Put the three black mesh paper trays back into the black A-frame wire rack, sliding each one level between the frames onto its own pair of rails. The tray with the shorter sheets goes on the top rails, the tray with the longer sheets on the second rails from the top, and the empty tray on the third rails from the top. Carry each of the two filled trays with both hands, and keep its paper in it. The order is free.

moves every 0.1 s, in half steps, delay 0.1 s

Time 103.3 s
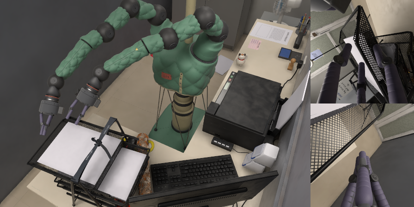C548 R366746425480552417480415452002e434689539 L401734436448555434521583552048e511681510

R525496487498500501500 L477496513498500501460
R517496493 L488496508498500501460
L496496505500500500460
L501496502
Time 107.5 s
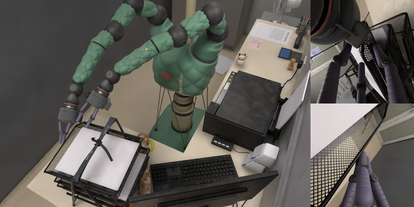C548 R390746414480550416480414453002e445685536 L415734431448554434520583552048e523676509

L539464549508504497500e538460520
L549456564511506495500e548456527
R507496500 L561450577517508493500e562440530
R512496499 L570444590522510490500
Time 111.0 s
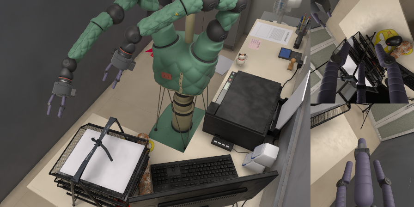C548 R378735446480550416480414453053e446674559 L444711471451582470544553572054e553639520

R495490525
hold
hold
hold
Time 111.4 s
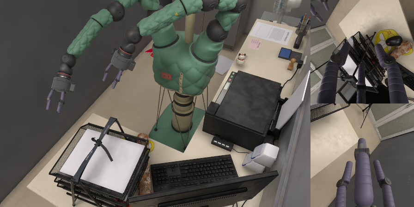C548 R377734452480550416480414453053e446673563 L444711471451582470544553572054e553639520

hold
hold
hold
hold
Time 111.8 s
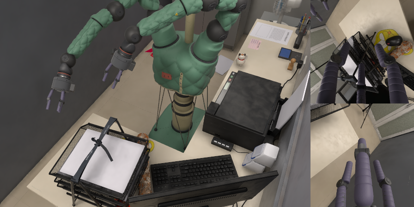C548 R377733452480550416480414453053e446673563 L444711471451582470544553572054e553639520

hold
hold
hold
hold
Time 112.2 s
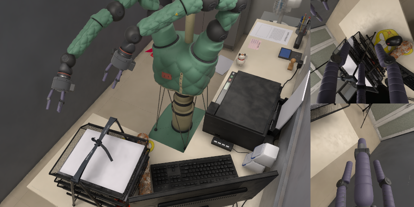C548 R377733452480550416480414453053e446673563 L444711471451582470544553572054e553639520

done
